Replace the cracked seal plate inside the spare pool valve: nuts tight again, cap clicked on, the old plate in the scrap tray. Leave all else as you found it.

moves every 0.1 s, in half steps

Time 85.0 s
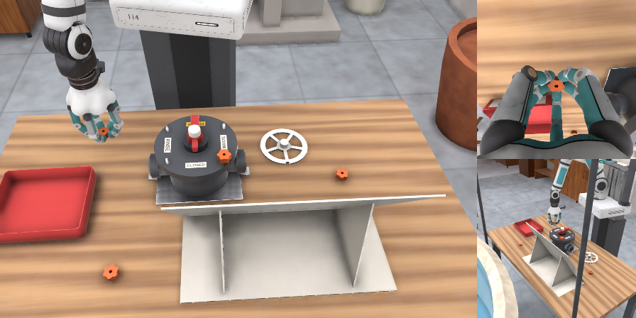C549 R418667413501600500550500414022t500482646i517495645m512515645r489516646l482494646e434507447

R467566508499582502500
R486552503499554502500
R498536503500528500500t500515492i478504486m484483486r515480485l522511486
R501518503t500506497i491502495m493493495r506492495l509504495
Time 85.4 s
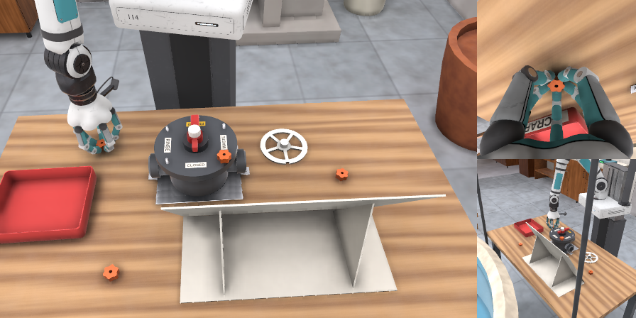C549 R415677413501600500518500402022t500482646i517495646m512515646r489516646l482494647e427516438

Rt500499500i500500501m500500501r500500501l501500500
R499498502i501500500m500501500r500501500l499500500
hold
Rt500500499i500499499m500500499r500500499l499500499
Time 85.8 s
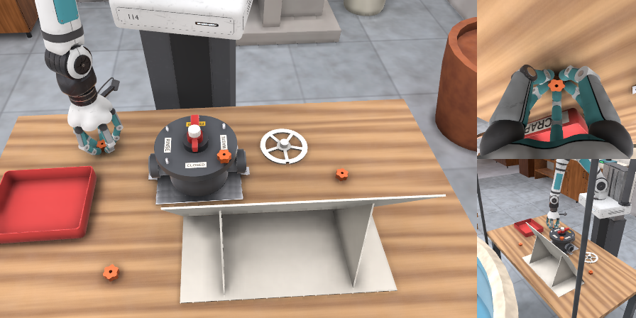C549 R415677413500600500518499402026t500480646i519495646m513517647r488518647l480493647e427516437

Rt500498499i501499499m501501499r499501499l498500499
Rt500493499i506497499m504505499r496505499l493498499
Rt500491500i508497500m505507500r495506499l493498500
Rt500494501i506498501m503505501r496504500l495498500
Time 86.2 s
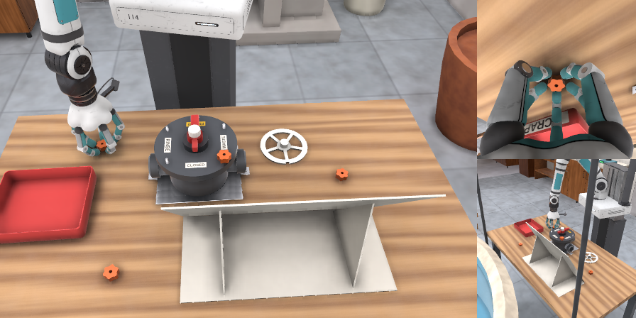C549 R415677413500600500519499402039t500473646i525492646m517522646r484522646l474492646e427516437

Rt500498501m501502501r498502501
hold
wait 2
R501478503500512500500
R504456500500528500500
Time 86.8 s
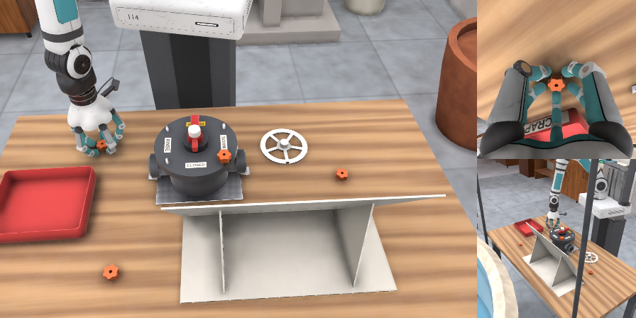C549 R415676413500600500515500401041t500472646i526492646m517523646r483523647l473491646e428515439

R523436493500542500500
R543428484500554500500
R564424476500564500500
R580426469500570500500
